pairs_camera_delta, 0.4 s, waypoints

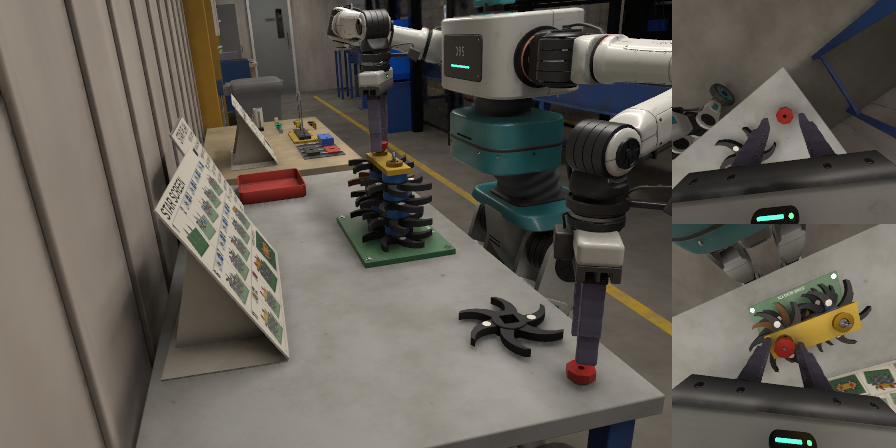R 101 -187 1228, 8 93 35, -32 36 -88, 47. L 327 154 697, 8 93 35, -32 36 -88, 54. Base. Camera 1272, -8 -93 -35

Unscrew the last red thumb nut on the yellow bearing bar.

R: position x=-1 y=+0 z=+0 rotation rx=+3.7 ry=+48.9 rz=+18.3 | L: position x=+0 y=+0 z=+0 | base forward=+0 left=+0 turn_left=+0.0
